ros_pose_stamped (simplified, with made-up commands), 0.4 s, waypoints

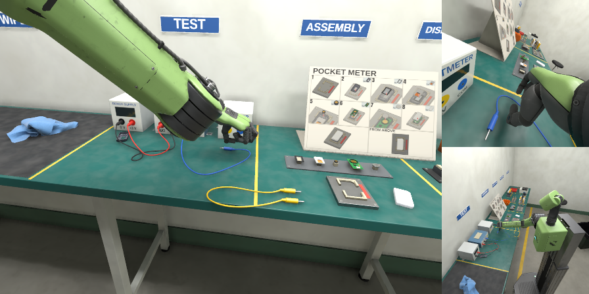R 380 -594 41, 11 -19 -98, -43 -89 13, 16, tips 17 25 106, 17 68 108, 6 43 75, -10 40 66. Base. Camera -283 -375 367, 88 -20 -44, -21 -98 3
pose: {position: {x: 0.3804, y: -0.5935, z: 0.0407}, orientation: {x: 0.970, y: -0.217, z: 0.073, w: 0.082}}
gripper: {position: 0.0160}
thumb: {thumb_x: 0.0172, thumb_y: 0.0249, thumb_z: 0.1063}
index: {index_x: 0.0172, index_y: 0.0684, index_z: 0.1077}
middle: {middle_x: 0.0064, middle_y: 0.0435, middle_z: 0.0747}
ring: {ring_x: -0.0099, ring_y: 0.0404, ring_z: 0.0658}
base: {forward: 0.0000, left: 0.0000, turn_left: 0.000}

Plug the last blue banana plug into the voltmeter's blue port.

pose: {position: {x: 0.4004, y: -0.5886, z: 0.0549}, orientation: {x: 0.997, y: -0.004, z: -0.036, w: 0.071}}
gripper: {position: 0.0172}
thumb: {thumb_x: 0.0171, thumb_y: 0.0240, thumb_z: 0.1064}
index: {index_x: 0.0172, index_y: 0.0690, index_z: 0.1076}
middle: {middle_x: 0.0063, middle_y: 0.0435, middle_z: 0.0746}
ring: {ring_x: -0.0099, ring_y: 0.0403, ring_z: 0.0658}
